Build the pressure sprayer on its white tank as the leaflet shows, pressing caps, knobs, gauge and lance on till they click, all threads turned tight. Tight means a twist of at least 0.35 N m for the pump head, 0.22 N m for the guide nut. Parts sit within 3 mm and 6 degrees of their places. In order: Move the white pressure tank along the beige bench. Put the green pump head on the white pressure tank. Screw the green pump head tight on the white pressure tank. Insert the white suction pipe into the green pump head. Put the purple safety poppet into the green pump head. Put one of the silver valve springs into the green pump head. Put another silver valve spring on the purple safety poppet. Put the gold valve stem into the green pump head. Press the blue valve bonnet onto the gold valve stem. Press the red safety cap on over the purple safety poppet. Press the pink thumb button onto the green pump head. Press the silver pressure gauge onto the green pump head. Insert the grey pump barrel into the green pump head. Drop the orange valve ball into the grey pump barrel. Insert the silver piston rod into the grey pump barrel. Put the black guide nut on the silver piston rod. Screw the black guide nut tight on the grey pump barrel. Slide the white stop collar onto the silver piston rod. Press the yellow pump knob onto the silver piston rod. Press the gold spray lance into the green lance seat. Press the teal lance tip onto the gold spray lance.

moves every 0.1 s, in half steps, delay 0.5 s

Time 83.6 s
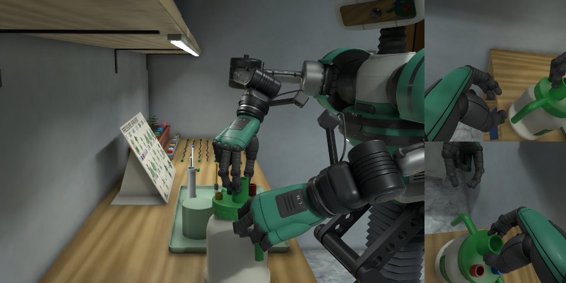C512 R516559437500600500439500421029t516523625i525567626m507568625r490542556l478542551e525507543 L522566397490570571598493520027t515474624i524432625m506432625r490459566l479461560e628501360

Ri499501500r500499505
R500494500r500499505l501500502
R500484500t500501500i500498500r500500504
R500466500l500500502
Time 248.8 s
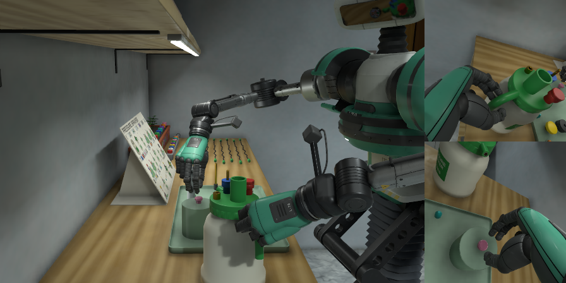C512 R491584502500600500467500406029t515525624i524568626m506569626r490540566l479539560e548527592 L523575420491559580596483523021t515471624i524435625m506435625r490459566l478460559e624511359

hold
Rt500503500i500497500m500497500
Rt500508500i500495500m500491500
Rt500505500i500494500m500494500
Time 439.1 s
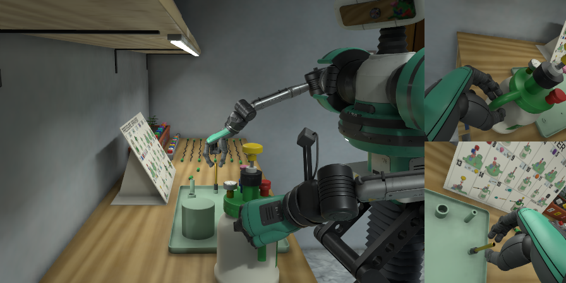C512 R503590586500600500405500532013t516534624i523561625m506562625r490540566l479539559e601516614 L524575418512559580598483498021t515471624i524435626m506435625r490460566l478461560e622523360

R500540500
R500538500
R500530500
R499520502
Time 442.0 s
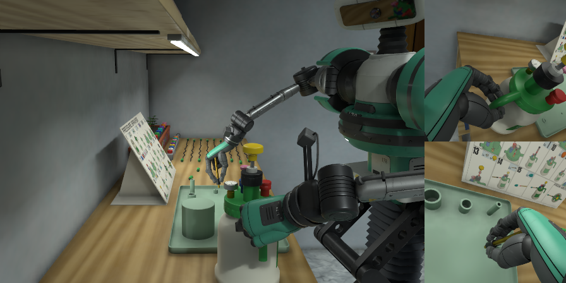C512 R506598570514597482411520541006t515536624i524556626m506557625r490541558l479540553e587515614 L524575418512559580598483498013t515467624i524440625m506440625r490459557l479459552e622523360

R505480418470518477500t502512496
R504478417470520477500t502514495i498491497
R504478415471520475500t502513496i499492497m500496498e454494481
R504478417471518475500e454490479
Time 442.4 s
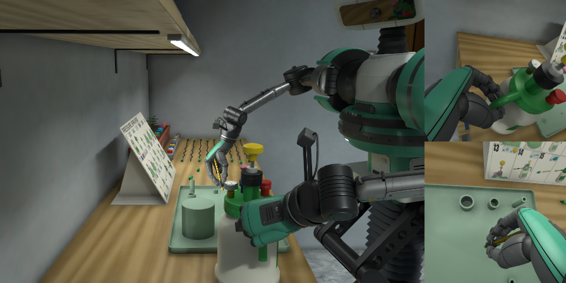C512 R508595552526588461422543545006t515536624i524556625m506557625r490543556l478541551e577515611 L524575418512559580598483498013t515467624i524440625m506440625r490458556l478458551e622523360

R503476419472518478500t502515495i498491497m500495498
R505474418472518478500t503517494m500494497
R505474418470518477500t502514495m500495498
R505474418471518475500t503516494i498490496m500494497
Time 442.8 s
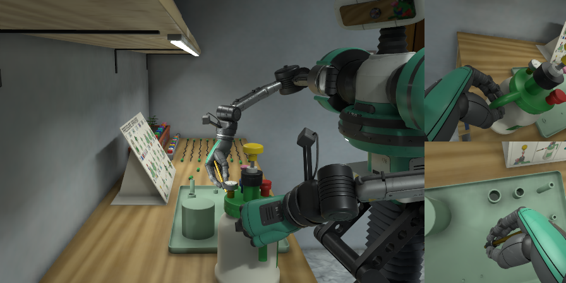C512 R509591536532576443435561545006t515536624i523556625m506557625r490543556l478541551e571514609 L524575418512559580598483498013t515467624i524440625m506440625r490457556l478458551e622523360

R505474418471518475500t503518493i497489496m500493497
R505472418472518478500t502515494i498491496m500494497
R507472419472520478500t503517494i497490496
R510472418472520478500t503518493m500493497e470506477
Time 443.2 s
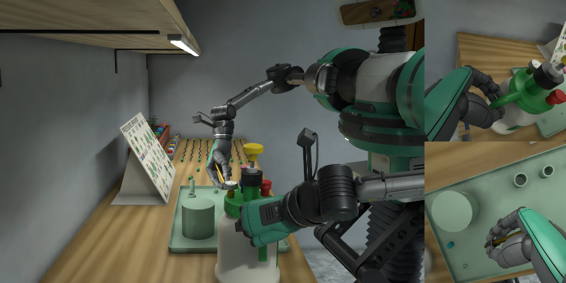C512 R510584516535555424454581537006t515536624i524556626m506557625r490543556l478541551e561513604 L524575418512559580598483498013t515467624i524440625m506440625r490457556l478458551e622523360

R510474418470518477500e469506475
R513478417470518477500i498489496
R518484419472518478500
R517492433479514483500
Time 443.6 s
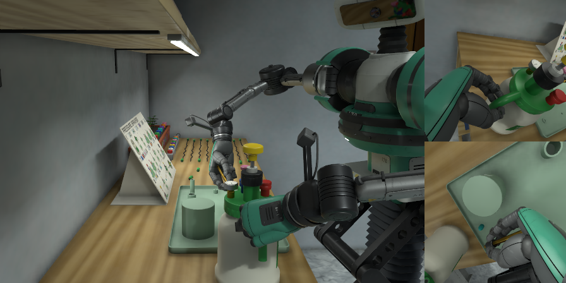C512 R511579501532535412471592526005t515536624i524556626m506557625r490543556l478541551e556514601 L524575418512559580598483498013t515467624i524440625m506440625r490457556l478458551e622523360

R513496451486510488500
R508498471
R504500484t502512496i498492497m499496498
hold
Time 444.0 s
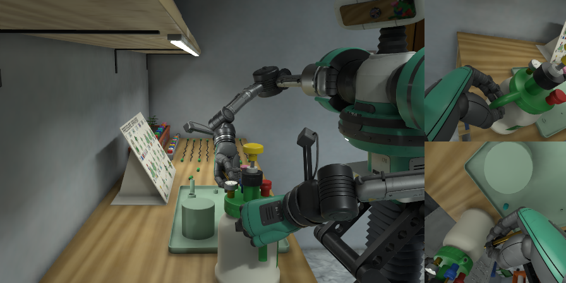C512 R513573481523510403491599508006t515536624i524556626m507557625r490543556l478541551e548517595 L524575418512559580598483498013t515467624i524440625m506440625r490457556l478458551e622523360

hold
Rt503512496
hold
hold
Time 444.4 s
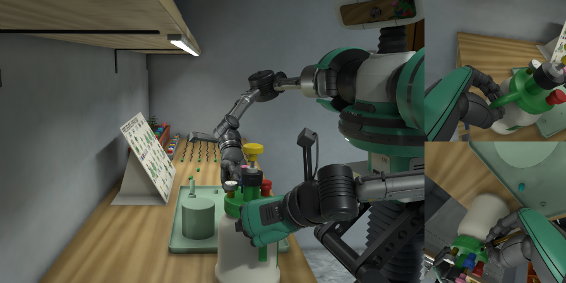C512 R516571472517500402499600499005t515536624i524556626m507557625r490543556l478541551e546519592 L524575418512559580598483498013t515467624i524440625m506439625r490457556l478458551e622523360

R502492494514498502500
R503484493531498504500
R502480490540498508500t502513495i497491496
R502482490538498507500t503514495e470434462 Lt502481493m500507498
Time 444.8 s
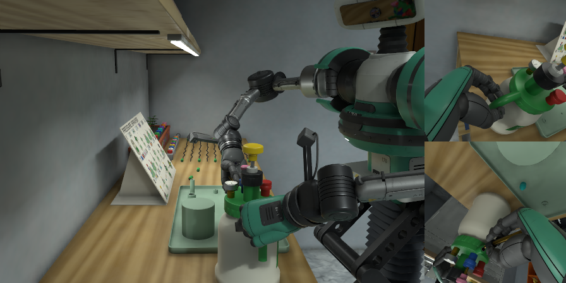C512 R515572472517500402499600499006t515536624i524556626m506557625r490543556l478541551e546519592 L524575418512559580598483498013t515467624i524440625m506439625r490457556l478458551e622523360

R503488488526500504500t503516494i497490496m500495498e477454467
R502494490
R501498492
R500496494t503517494i498489496
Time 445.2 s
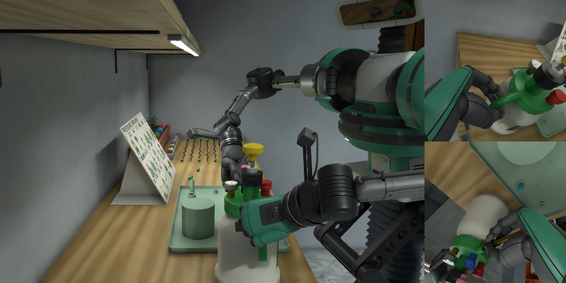C512 R516570471518513403497599513006t515536624i524556626m506557624r490543556l478541551e542512588 L524575418512559580598483498013t515467624i524440625m506439625r490457556l478458551e622523360

Rt503518494m500494498
R502496496496498498500t503515495m500495498
R501502498484498498500t503517494m500494498
R501510498469500496500t503517493i497488495m500493497
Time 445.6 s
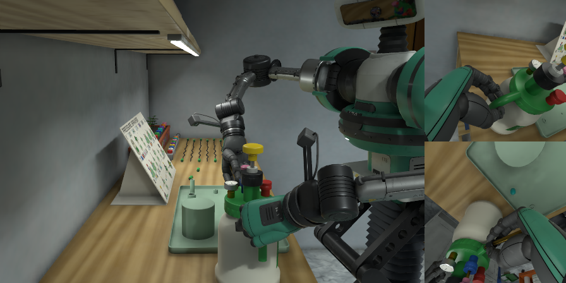C512 R516569469517528406494596528006t515536624i523556625m506557624r490543556l478541551e539506584 L524575418512559580598483498012t515467624i524440626m506439625r490457556l478458551e622523360

R502516501459500494500
R502516501460500492500t503511496i498490496m500496498
R500512500474502496500
hold
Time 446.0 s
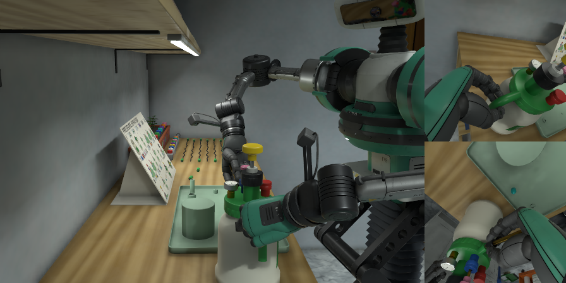C512 R516568469518527405494596526005t515537624i524557626m506557625r490543556l478541551e539507584 L524575418512559580598483498012t514467624i524440625m506439625r490457556l478458551e622523360

hold
hold
Rt503518493i497488495m500494497 Lt503473489i497515495m499512495
Rt503520493i497487495m500493497 Lt503471487i497516494m499513494
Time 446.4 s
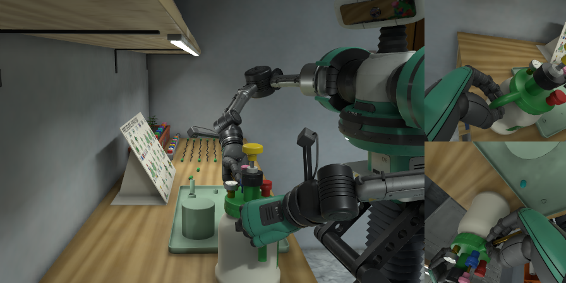C512 R516570468519504402498600504005t515537623i524557625m506557625r490543556l478541551e543517589 L524575418512559580598483498012t514467624i524440626m506439625r490457556l478458551e622523360

R501498498 Lt504470487i497517494m499514494
R502498494
R502500490
R503500486 L500500504
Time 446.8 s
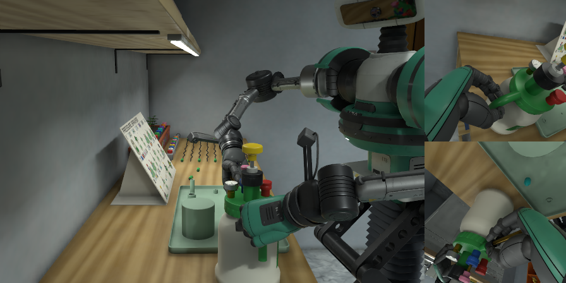C512 R516571468518499402499600499005t515536624i524556625m506557625r490543556l478541551e544519589 L524575418512559580598483498012t514467624i524440626m506439625r490457556l478458551e622523360

R503500486t504521491i496486494 L499500508
R505500483t504524489i496485493m500491496 L500500511
R505500478t505527488i496484493m500490496 L499500513
R506498474t505528487i496484493 L499500517
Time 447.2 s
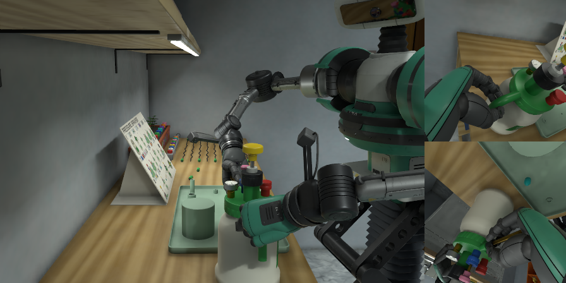C512 R516570468518499402499600499005t515537624i525556625m506557625r490543556l478541551e543519589 L524575418512559580598483498012t514467624i523440626m506440625r490457556l478458551e622523360

Rt504528487i496487494m500488494
Lt506470487i498516493m499514493
hold
hold
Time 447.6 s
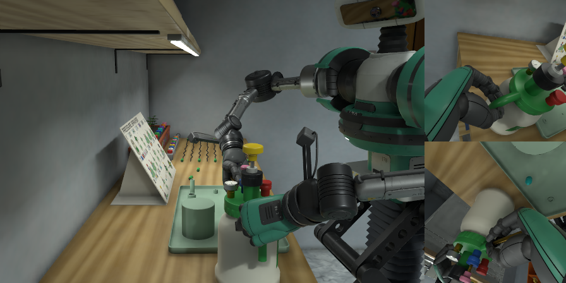C512 R517571467518500402499600499004t515536624i524555625m506557624r490543556l478541551e542519588 L524575418511560579599483499011t513467624i523441626m506441625r490457556l478458551e622524360

hold
R502498494 L503500508
R503498503498500499500 L504498502504502500500i499514495m500511495
R501498503
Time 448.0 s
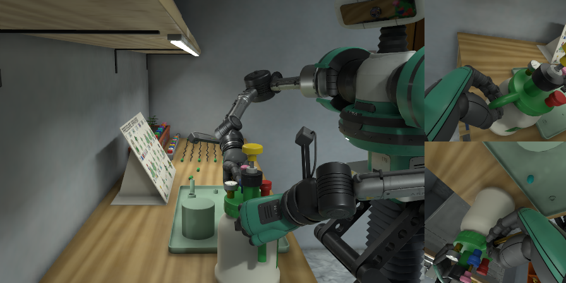C512 R517571466518500402499600499004t515536624i524555625m506557624r490543556l478541551e542519587 L524575419511560579598483499010t512467624i522442625m506442624r490457556l478458551e622524360

R501498503
Rt502520492i497489496m499490495l500501499 L501498503
Rt502521491i497488495m499489494
Rt503524489i496486494m499488493
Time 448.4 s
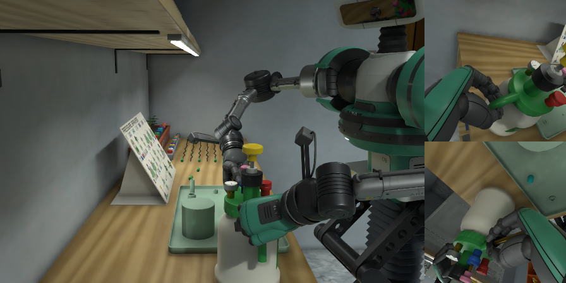C512 R517570466519499402499600499004t516537623i525555625m506557625r490543556l478541551e542519588 L524575419512560580598483499010t512468624i522443625m505442624r490457556l478458551e622524360

R498500499500498500500t502520492i496489495m500490494 L502500501500498500500
R492500499500494500500t502518493i497490496m500491495 L506500502500494500500
R484498498500488500500i497489496 L507500503500490500500t505470487i498515494m500512494
R478498495500484500500t502520492m499490495 L509500504501484498500
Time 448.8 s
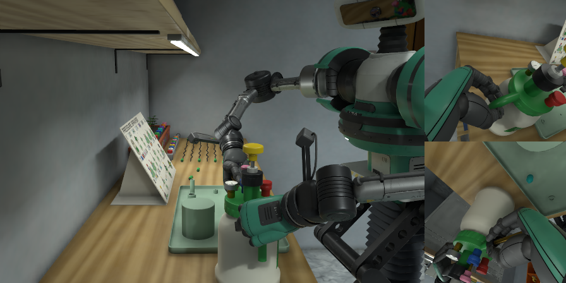C512 R517570466519499402499600499005t515537623i525556625m506558625r490543556l478542551e543520588 L524575419512559580598483498011t513467624i523442625m506442624r490457556l478458551e622525360

R473500493500480500500t503523490i496487494m499488494 L512500503501480498500
R471500490499476502500t504526489i496486494m500487494 L514498503500478500500t504470487
R470500488499476502500t504524490m500488494 L514498503500478500500
R471498486500476500500t504526489 L514500503501478498500
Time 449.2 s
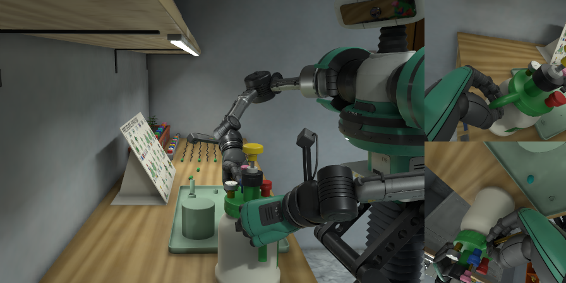C512 R517570466520499402499600499005t515537623i524556625m506558625r490543555l478542550e542520588 L524575419510559580599483500011t513467624i523442625m506442624r490457556l478458551e623523360

R476498486500480500500t504527488i497485494m500487493 L512500503501480498500
R479498487498482499500e477502460 L511500505500484500500
R487500490498488499500i496485493 L509500504500488500500
R493498495500494500500
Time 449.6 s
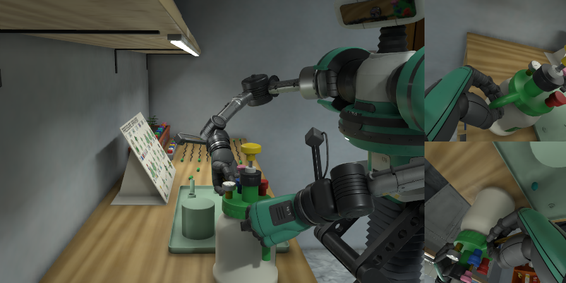C512 R511570465535499407499600499004t515537623i524555625m506557625r490543555l478542550e538523581 L526575419498559581597483515011t513468624i524442625m507442624r490457556l478458551e624507359

hold
hold
Rt502520492i498488495m499490495 Lt503477491i498512495m499509496
Rt501507498i499496499m500497499 Lt501492498i499504499m499503499
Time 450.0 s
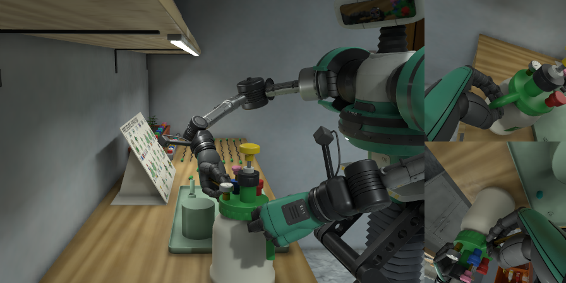C512 R507570463548499412499600498004t516537624i525555625m506557625r490543555l478542550e533524573 L528575420487559580594483528010t513467624i524442625m507442624r490457556l478458551e624500360

Rt500499500i500501500m500501500 Lt500501500i500499500m500499500
Rt501499500i499502500 Lt500501500i500499500m500499500
Rt501498500i499502500m501502500 Lt500501500i500498500m500498500
Rt500498500i500502500m501502500 Lt500501500i500498500m500498500
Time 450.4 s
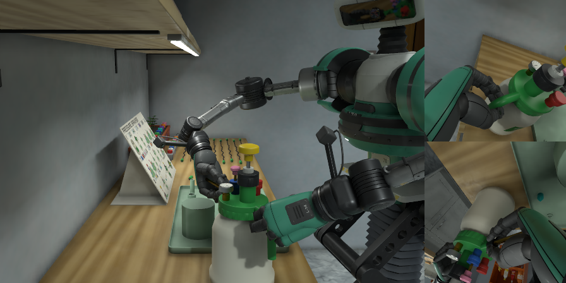C512 R507570463549499413499600499005t515537624i523556625m506557625r490543555l478542550e533524573 L528575420485559580594482530011t513467624i524442625m507442624r490457556l478458551e624499360

Rt500494500i500505500m500506500r500499501l500499501 Lt500503500i500496500m500496500
Ri500506499m500506499r500499502l501498503 L500498500i500497500m500497500
Rm500505500r500498506l501498506 Lt501501500i500497500r500500503l500501503
Ri500502500m500501501r500499504l500499503 Lr500501504
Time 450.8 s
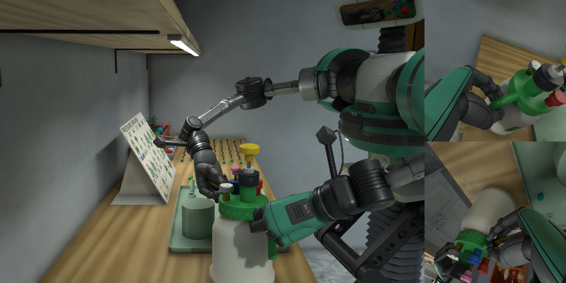C512 R507570463549499413499600499009t515535624i523559626m506559625r490543555l478542550e533524573 L528575420486559580594482530015t513470624i524440626m507440625r490457556l478458551e624500360

R500500500m500499501r500499507l501498503 Lt502499500m499499501r500502507l501502506
R494500508m500499500r500499505l501498503 Ll500501503
R489500521t500499501 Lt501499500r500500503
R483500543r500500502 Lr500500502l500500502
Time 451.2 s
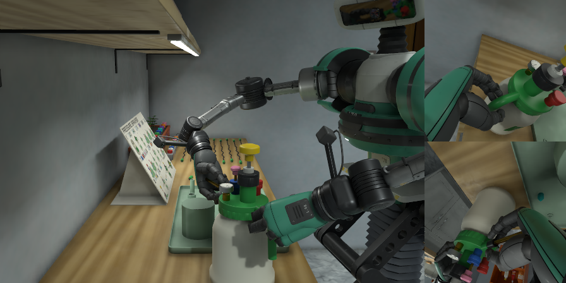C512 R507570463549499413499600499020t515530624i523565625m506566625r490542557l478541552e533524573 L528575420486559580594482529021t513473624i524437626m507436625r490457556l478458551e624500360

R483500562l500501501 Lr500500502
R490500582 Lr500500502
R498502594l500501501 Lr500500502l501500501
R497502596 Ll501500501
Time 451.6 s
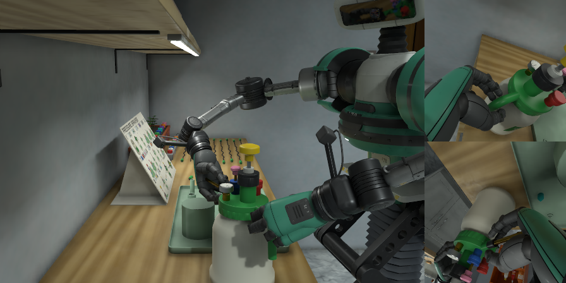C512 R506570463549499413499600499022t515529624i523566625m506566626r490540564l479538557e533524573 L528575420486559580594482529021t515472624i524435626m506435625r490459563l478460556e624500360

R491498585499498502500e527490539
R493492553502496505500 Ll500501501
R499488519506494511500
R505498498514488519500
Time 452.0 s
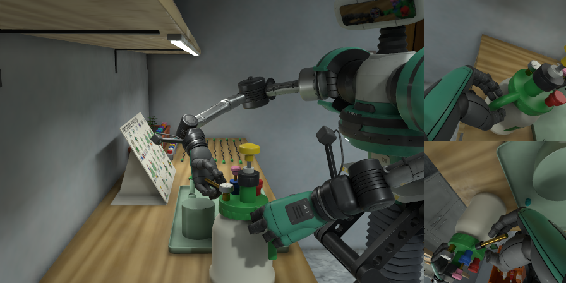C512 R503570477549499413499600499023t515528625i523566625m506566625r490540566l479539559e539524582 L528575420486559580594482529021t515471624i524435626m506435626r490459565l478460558e624500360

R507510492517484527500
R510518491518482529500
R509518493518482531500
R509520493519482532500
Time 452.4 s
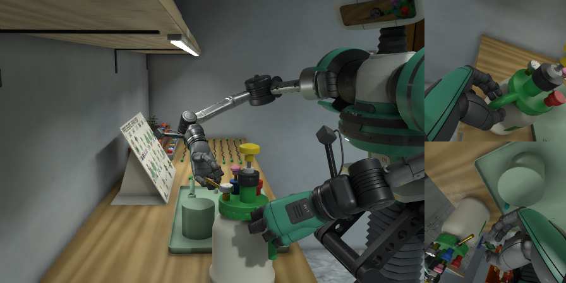C512 R502570491550500413498600499023t515528625i523566625m506566625r490540566l479539559e543522588 L528575420486559580594483530021t515471624i524435626m506435626r490459566l479461559e624500360

R509520493519484532500
R512520492519484532500
R512518492519484532500e491478490
R512520492520482530500
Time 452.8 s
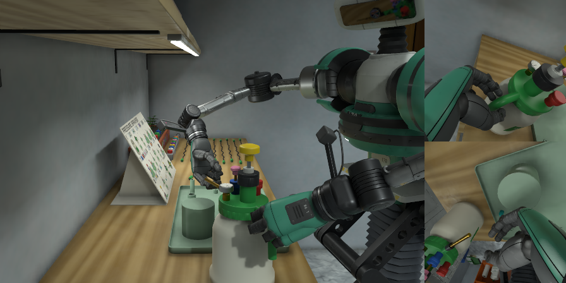C512 R504573491557520420479597510023t515528625i523566625m506566625r490540566l479539559e541519587 L528575420486559580594482530021t515471624i524435626m506435626r490459566l478461560e624500360

R512518492520482530500
R514520493520482530500
R514518493519484532500
R515520491519484532500
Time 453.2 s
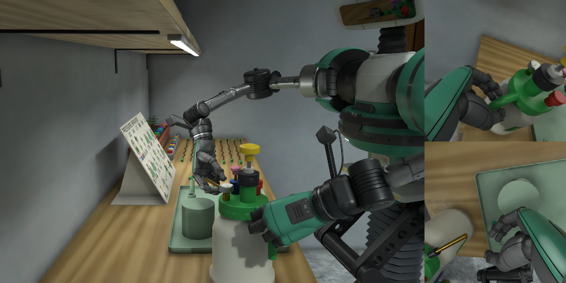C512 R505577490559541430459589517023t515528625i523566625m506566625r490540566l479539559e540517586 L528575420486559580594482530021t515471624i524435626m506435626r490459566l478461560e624500360

R515520491518484531500
R515520491518482531500
R515520491519482532500
R515520489519484532500e481484466
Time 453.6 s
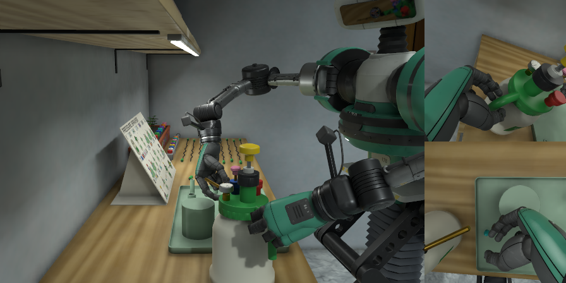C512 R508582489556562445438575522023t515528625i523566625m506566625r490540566l479539559e538513583 L528575420486559580594482530021t515471624i524435626m506435626r490459566l478461560e624500360

R515520489520484530500e480486464
R515520489520484530500
R515520489520482530500
R514522486519482532500
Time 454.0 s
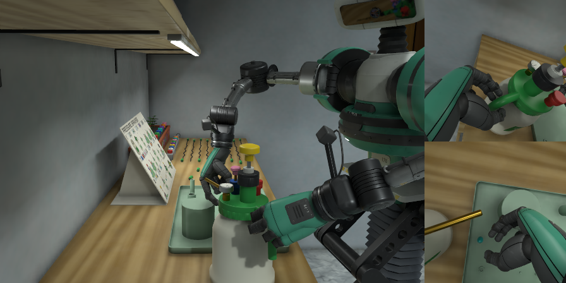C512 R511587487544581462419554522022t515528625i523566625m506566625r490540566l479539559e536511579 L528575420486559580594482530021t515471624i524435626m506435626r490459566l478461560e624500360

R514522486519482532500
R515522485519484532500
R512522486518484529500
R509522489514488523500
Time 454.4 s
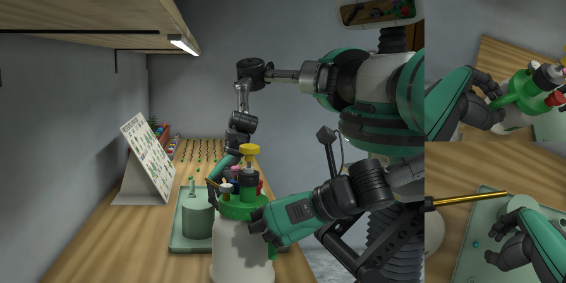C512 R513592486529593478407533518022t515528625i523566625m506566625r490540566l479539559e532509572 L528575420486559580594482530021t515471624i524435626m506435626r490459566l478461560e624500360

R505520493509492515500
R503514499504496506500
hold
hold
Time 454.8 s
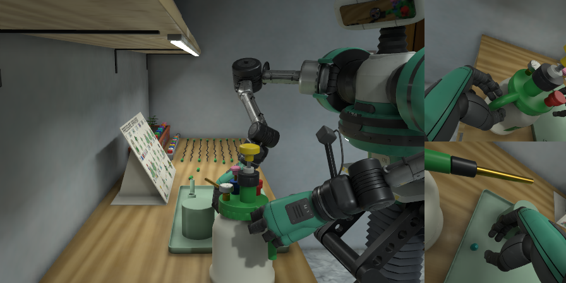C512 R515597484509599494401509509022t515528625i523566625m506566625r490540566l479539559e528510561 L528575420486559580594482530021t515471624i524435626m506435626r490459566l478461560e624500360

hold
R502508496e498500488 L504498502500502500500
R500520494 L506498500499504502500
R501530492502500501500 L506498500
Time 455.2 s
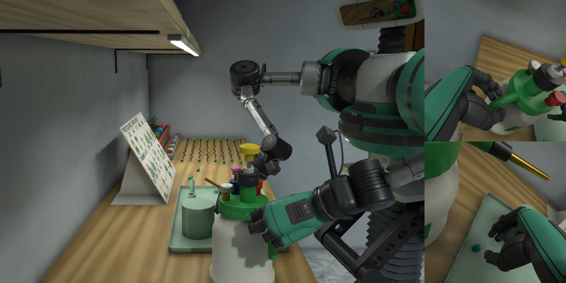C512 R516600483500600500400500504022t515528625i523566625m506566625r490540566l479539559e527512557 L528575420486559580594482530021t515471624i524435626m506435626r490459566l478461560e624500360

R501534492
R502538494
R501538498
R500530500
